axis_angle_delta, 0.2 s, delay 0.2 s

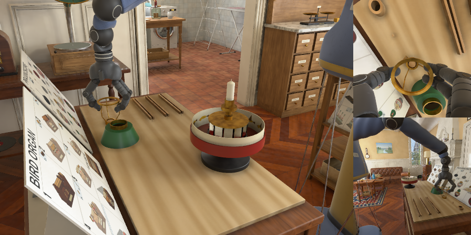R 975 -287 72, 1 0 -100, -91 41 0, 51, tips 0 -39 164, 15 35 164, -15 35 164. Camera 1069 731 493, -30 -86 -42, -94 33 0

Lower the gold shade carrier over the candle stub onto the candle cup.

position: 0.0 0.0 0.0; gripper: 4.3; thumb: 0.0 0.4 -0.6; index: 0.0 -0.4 -0.4; middle: 0.0 -0.4 -0.4
